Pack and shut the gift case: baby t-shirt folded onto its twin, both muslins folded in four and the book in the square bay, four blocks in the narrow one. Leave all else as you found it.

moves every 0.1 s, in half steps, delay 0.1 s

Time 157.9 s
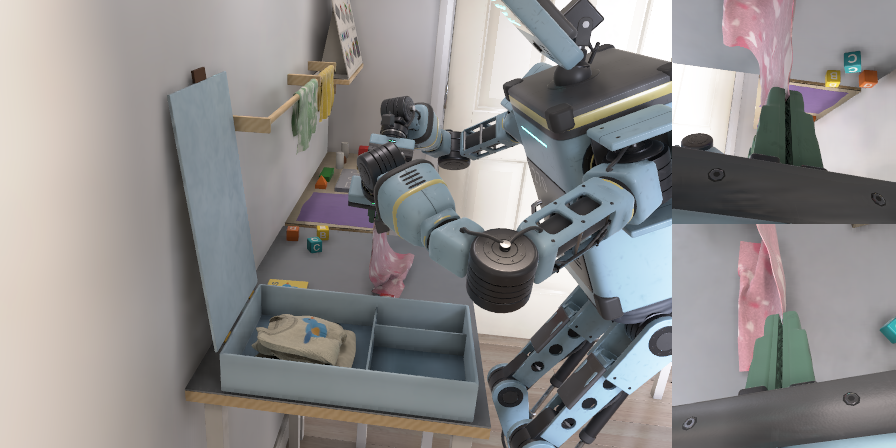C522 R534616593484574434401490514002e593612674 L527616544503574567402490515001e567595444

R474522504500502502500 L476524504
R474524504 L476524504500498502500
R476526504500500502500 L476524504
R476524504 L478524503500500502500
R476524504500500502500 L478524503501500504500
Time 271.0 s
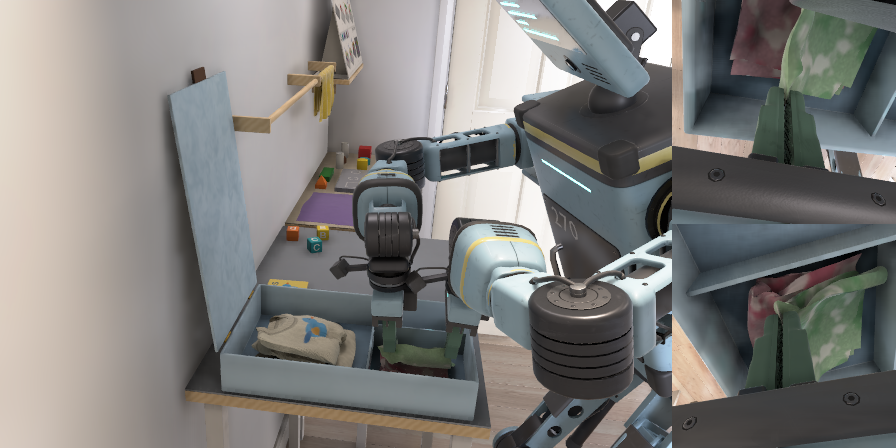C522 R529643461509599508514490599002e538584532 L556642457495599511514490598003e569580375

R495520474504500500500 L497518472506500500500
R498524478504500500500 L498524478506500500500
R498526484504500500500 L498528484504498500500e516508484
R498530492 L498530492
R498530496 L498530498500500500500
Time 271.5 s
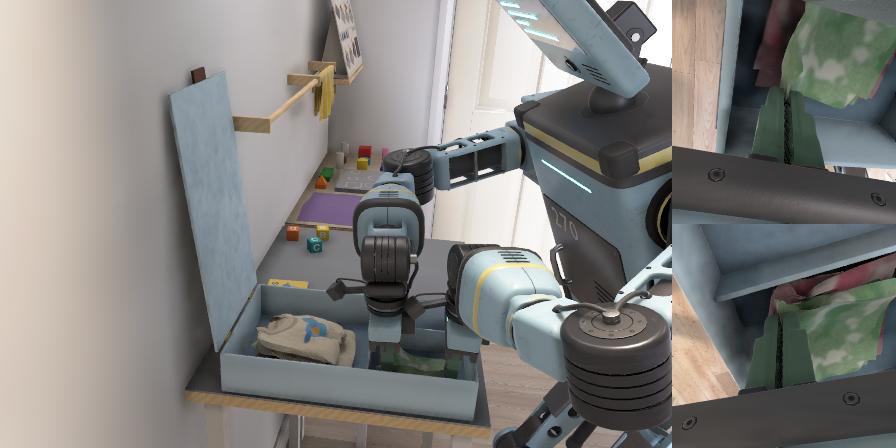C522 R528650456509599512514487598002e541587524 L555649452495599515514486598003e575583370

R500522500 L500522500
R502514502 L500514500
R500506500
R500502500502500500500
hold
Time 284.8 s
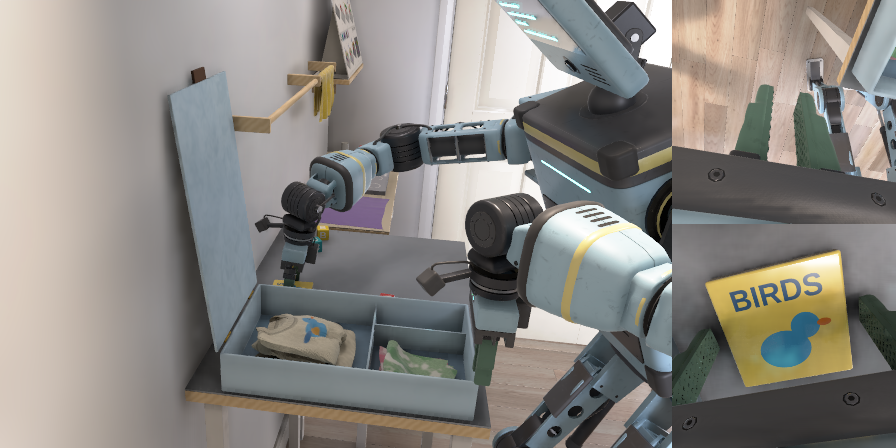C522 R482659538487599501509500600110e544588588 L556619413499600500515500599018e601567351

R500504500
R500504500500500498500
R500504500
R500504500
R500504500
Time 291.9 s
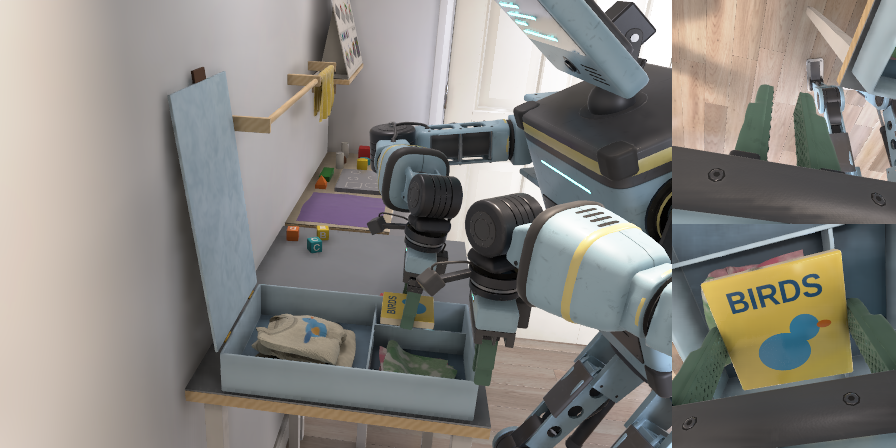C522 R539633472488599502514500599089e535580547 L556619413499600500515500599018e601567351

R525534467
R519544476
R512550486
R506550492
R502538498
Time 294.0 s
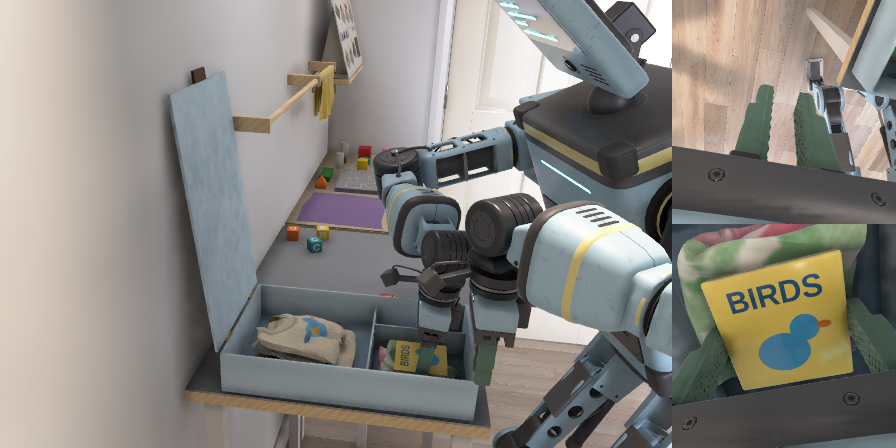C522 R543652466488599502515500599089e538591540 L556619413499600500515500599018e601567351

R500508500
R502508500
R502510500
R500508500
R500508500
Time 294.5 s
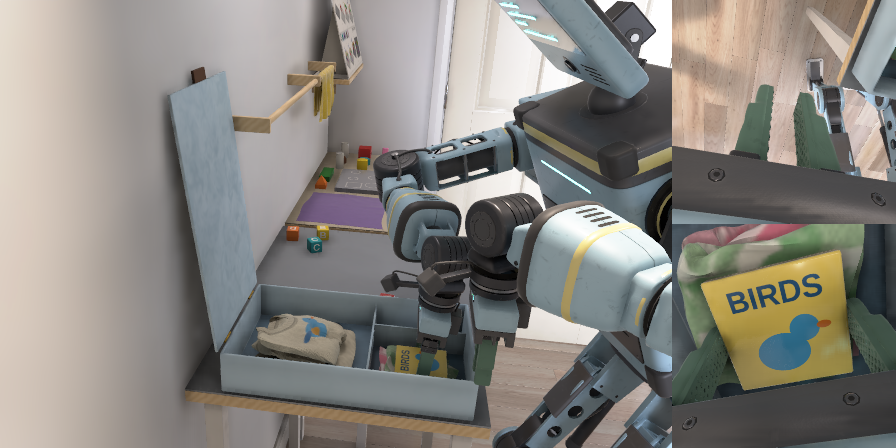C522 R544655466488599502515500599089e538592540 L556619413499600500515500599018e601567351

R500508500
R500506500
hold
R500500500
hold
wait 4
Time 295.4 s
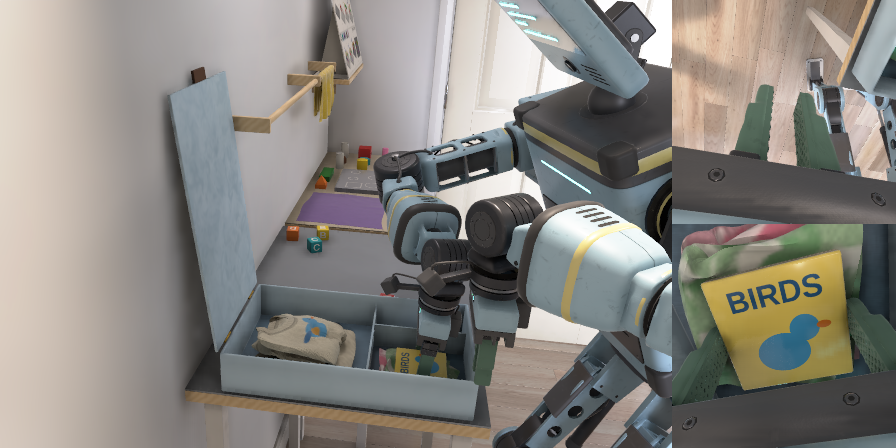C522 R544656466488599502515500599089e538593540 L556619413499600500515500599018e601567351

R500500500500500500510
hold
hold
hold
hold
hold
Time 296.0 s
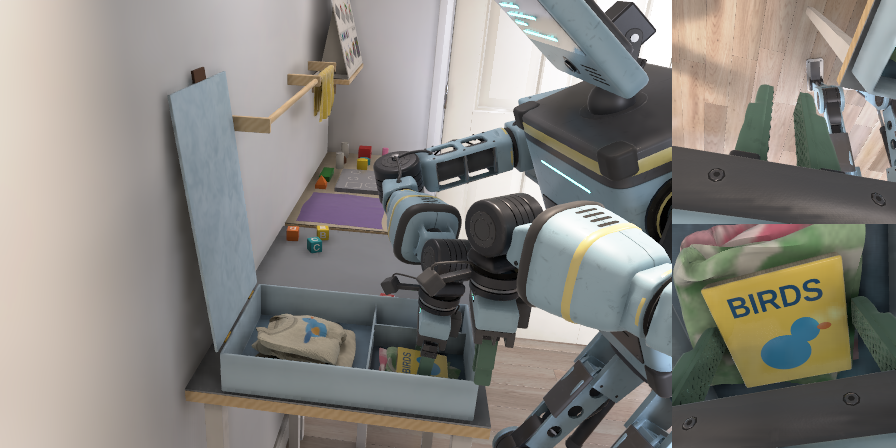C522 R544656466488599502514500599099e538593540 L556619413499600500515500599018e601567351

hold
R500494500
R500486500
R500472500
R502462500500500498500
R504458500
R502456500
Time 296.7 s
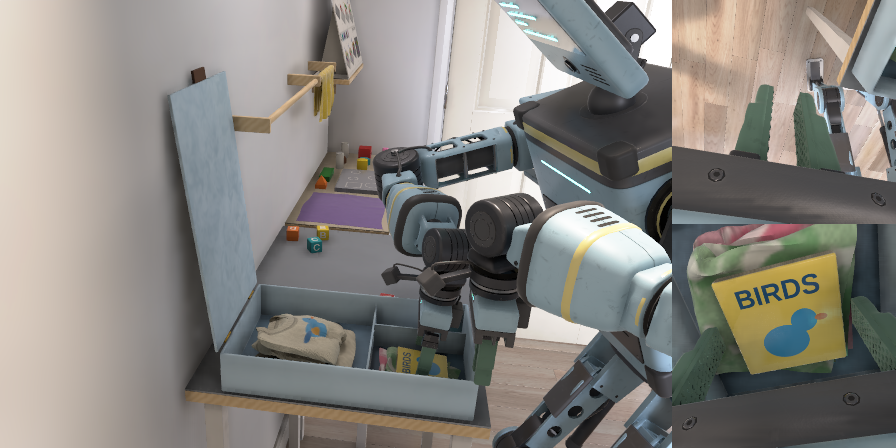C522 R544649466488599502514500599099e537589540 L556619413499600500515500599018e601567351

R500456500
R502460500500498500500
R502470500
R502480500
hold
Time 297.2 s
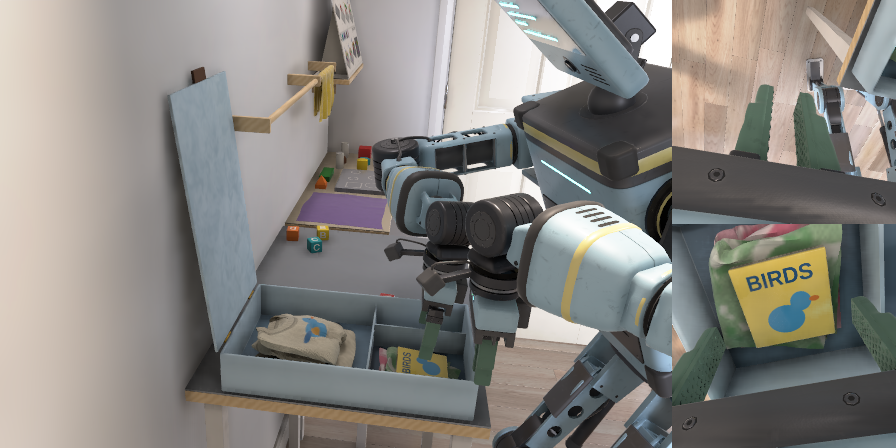C522 R545639466488599501514500599099e536584540 L556619413499600500515500599018e601567351

hold
hold
R500494506500496500500
R498486514502490498494
R499474526502480496500
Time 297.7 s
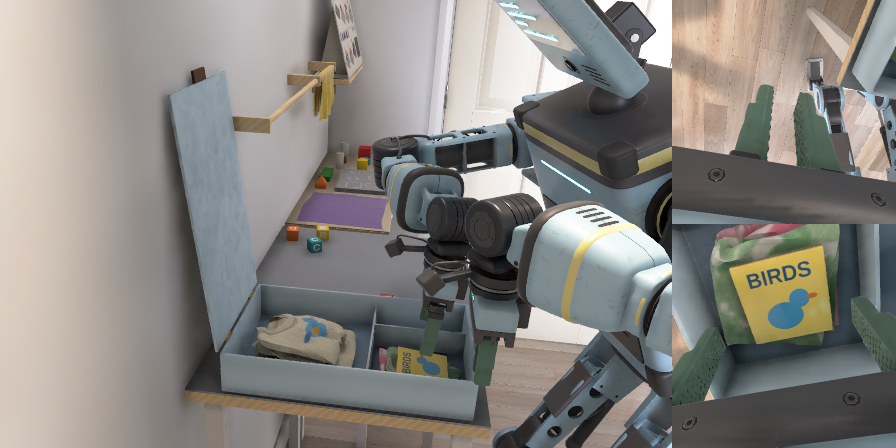C522 R545638466488599501512500599099e536584541 L556619413499600500515500599018e601567351

R499466538502472496493
R497468544502468496500
R497474546504466496496
R495482548504464496500
R493490548502466496496
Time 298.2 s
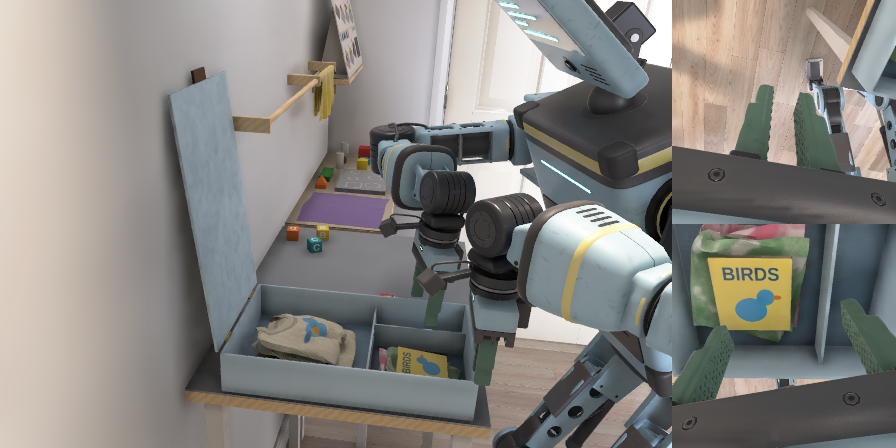C522 R544629478492600501483498598085e535578554 L556619413499600500515500599018e601567351

R491496548502466498500
R491498548502466498497
R493498550502466496500
R493498550502466496496
R491498548502466498500
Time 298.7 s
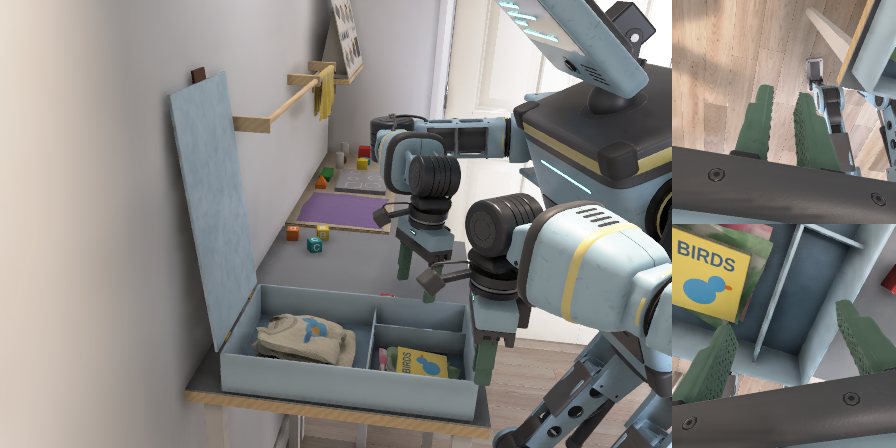C522 R542628491495600500451497587074e536578569 L556619413499600500515500599018e601567351

R491498548502464498496
R491500548502464498500e513490550
R489504550502466496495
R489508550502466496500
R489512550502466498495
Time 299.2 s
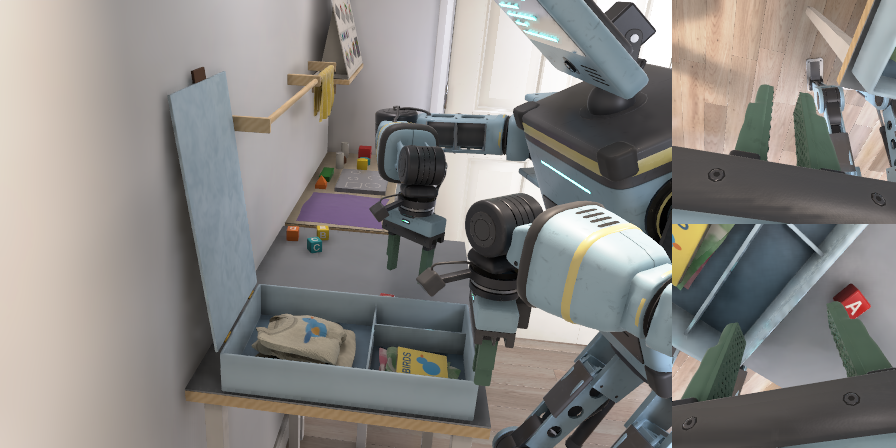C522 R539628505497600500425498566065e540577583 L556619413499600500515500599018e601567351

R487516550500466498500
R485518550500466496496
R487524548500464496500
R487530544500466498500
R489540538500474498500
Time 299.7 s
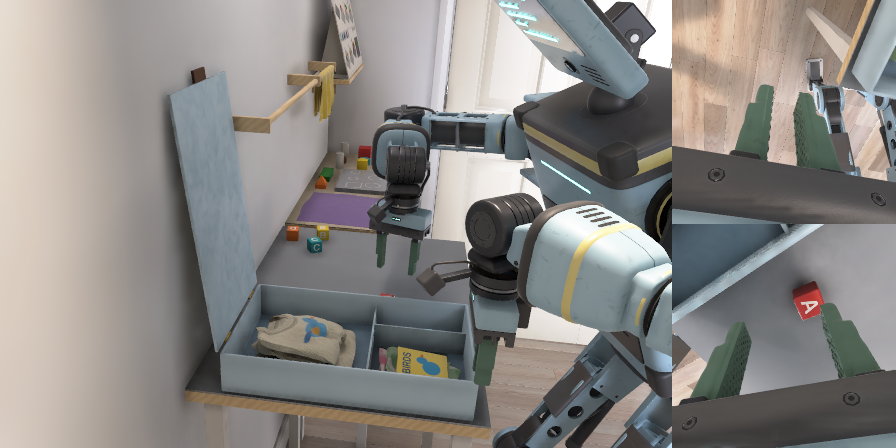C522 R536633518499600500409500541056e546578594 L556619413499600500515500599018e601567351

R491548532502484500500
R494544520500492500500
R496530510500496500500
R498516504
hold
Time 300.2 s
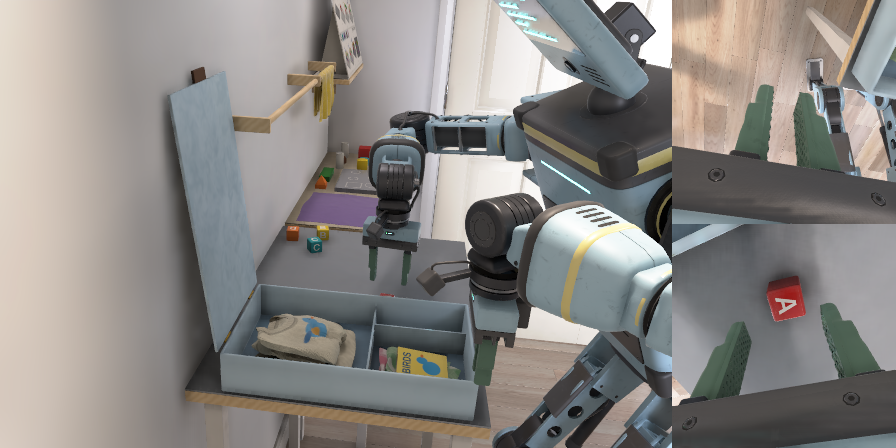C522 R534644525500600500404500527056e550583600 L556619413499600500515500599018e601567351

hold
hold
R500506500
R500514500500498500497e500498500
R500526500
R498534500
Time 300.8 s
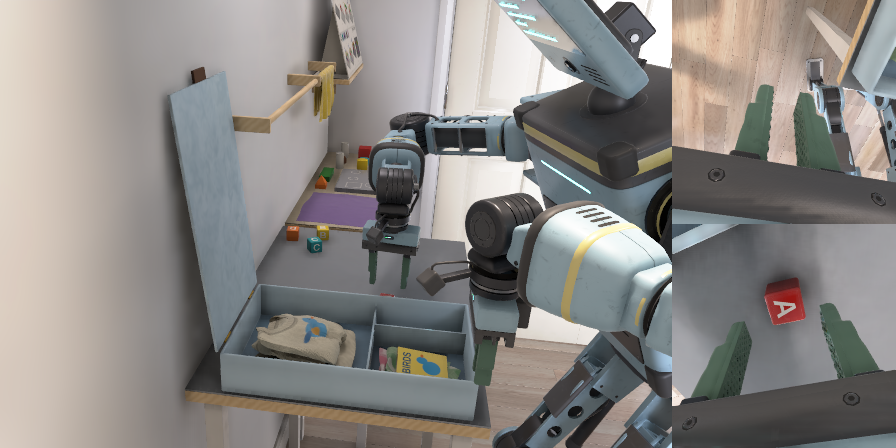C522 R534646525500600500403500526053e550584600 L556618413499600500515500599018e601567351

R500540500
R498538500
R500530500
R500518500498500502497
R500508500
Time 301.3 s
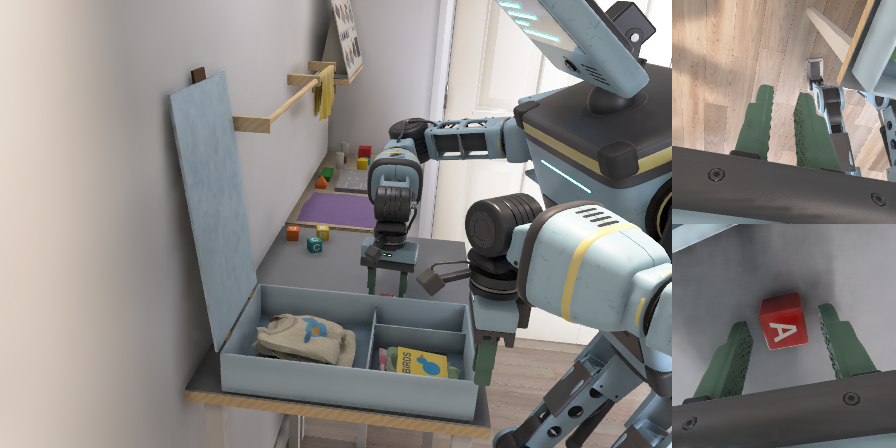C522 R533656525500600500403500526053e551588599 L556619413499600500515500599018e601567351

R500502500500500500500
hold
hold
hold
hold
R500500500500500500488
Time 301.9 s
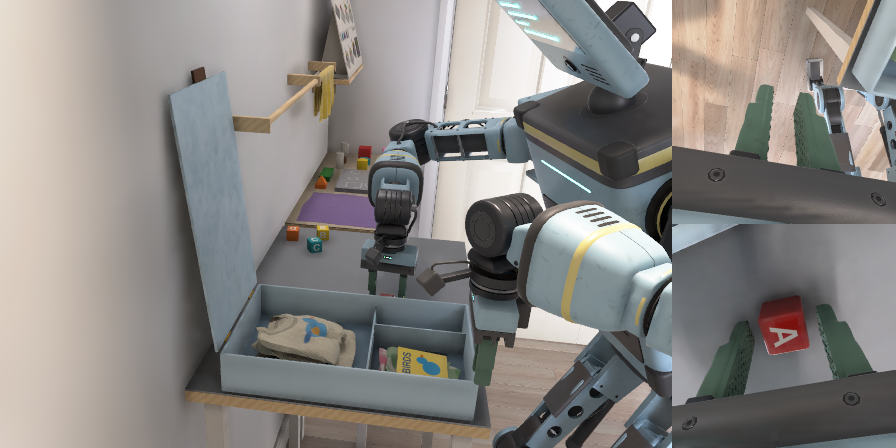C522 R533656525500600500403500526050e551588599 L556619413499600500515500599018e601567351

hold
hold
hold
R500500500500500500492
hold
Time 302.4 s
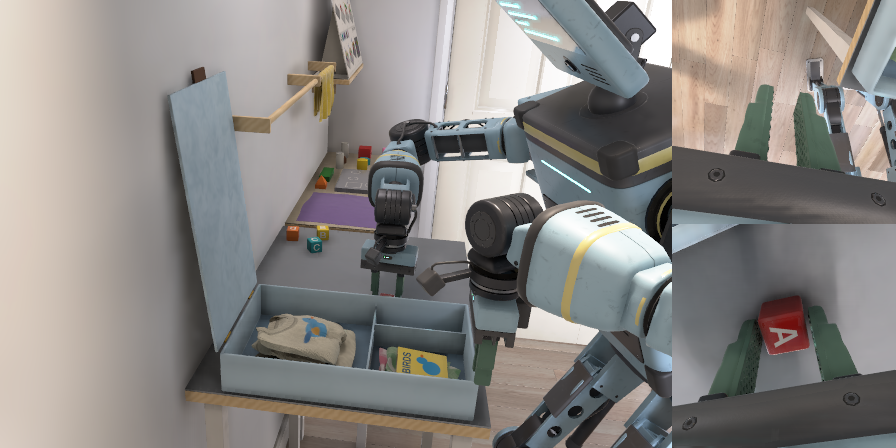C522 R533656525500600500403500526032e551588599 L556619413499600500515500599018e601567351

hold
hold
R500500500500500500490
R500500500500500500490
R500500500500500500490
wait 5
R500490500
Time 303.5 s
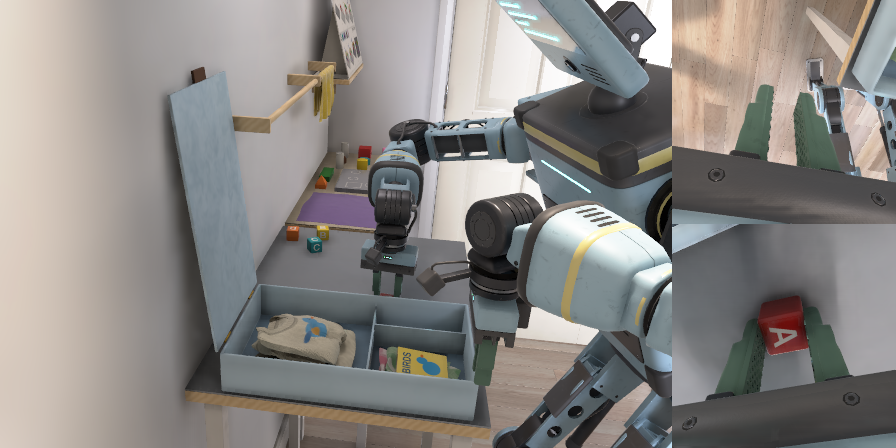C522 R533656525500600500403500526031e551588599 L556619413499600500515500599018e601567351

R502476498500502500500
R506456496500504500500
R510444492500508500500
R512442488500516500500
R516444484500526498500
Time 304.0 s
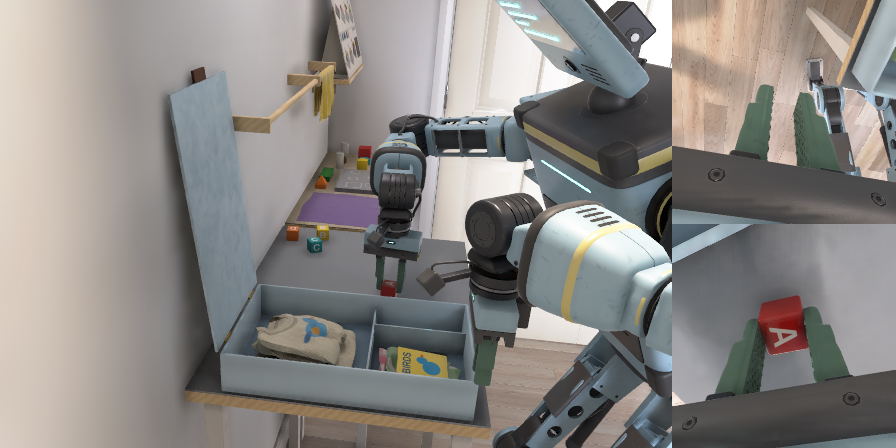C522 R535645524500600500406500533031e550584599 L556619413499600500515500599018e601567351

R518448478500532500500e484474480
R521456476502534500500
R523464474502536500500
R521472472500536500500
R521482472500536498500
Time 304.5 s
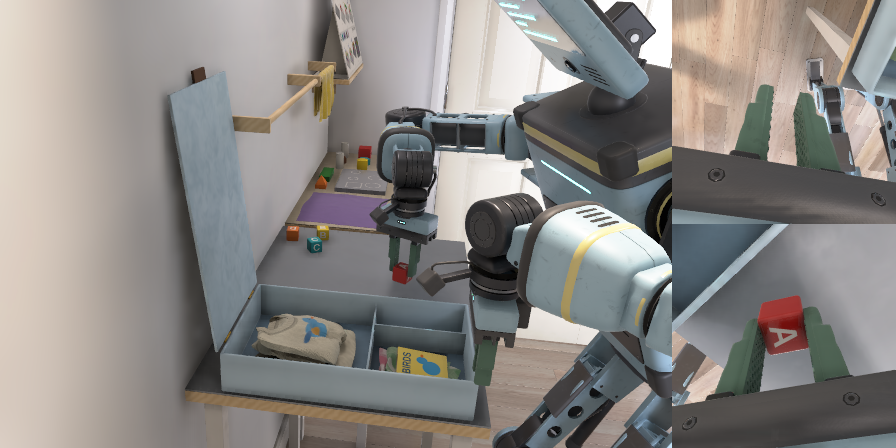C522 R541633516500600500421499562031e545579593 L556619413499600500515500599018e601567351

R521490472500536500500
R521494470500534500500
R521496470500534500500
R519496470500534500500
R519496470500534500500
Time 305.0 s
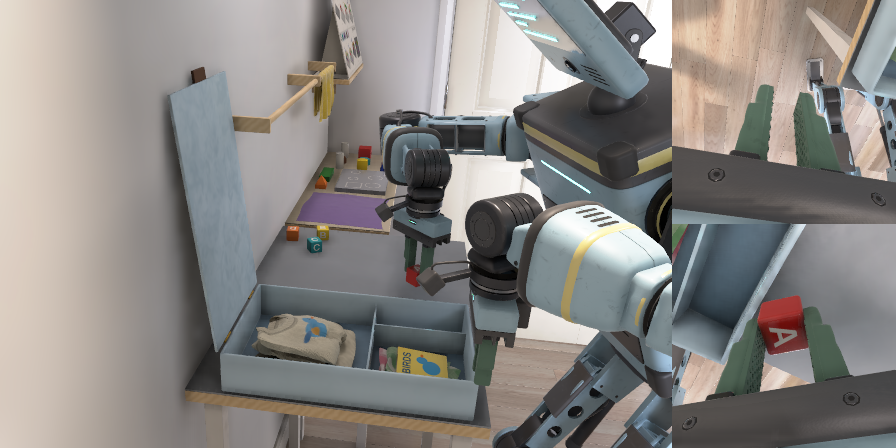C522 R547631508500600500446500584031e541580585 L556619413499600500515500599018e601567351

R521496470500536500500
R521496470500536500500
R521498472500536500500e489498468
R521500474500536500500e489498472
R523504476498534500500
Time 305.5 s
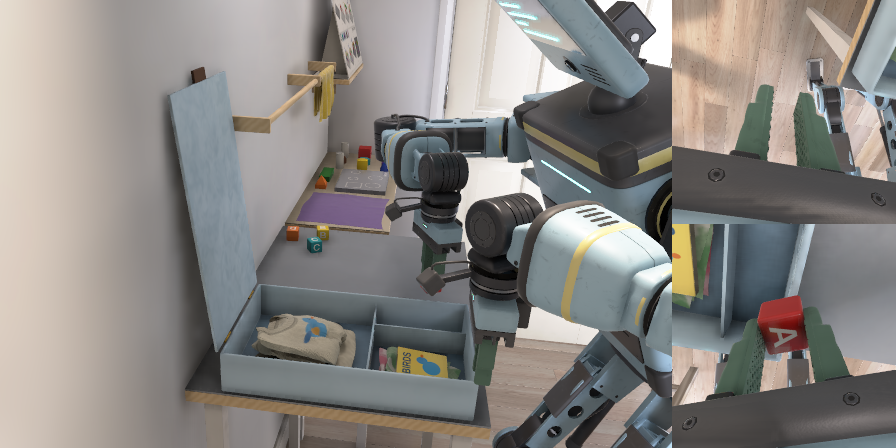C522 R552630501500600500475499597031e538580577 L556618413499600500515500599018e601567351

R525508475500534500500
R526510477500536500500
R524514480500534500500
R522522484500528500500
R518526486500520500500
